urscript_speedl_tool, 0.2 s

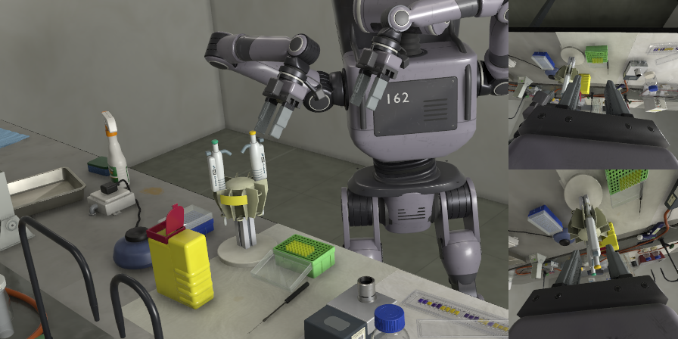R -29 615 1690, -49 79 -38, 58 -3 -81, 46. L 201 575 1711, -45 83 -32, 54 -3 -84, 44. Camera 912, -4 39 92, 99 10 0

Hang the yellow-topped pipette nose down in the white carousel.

halt
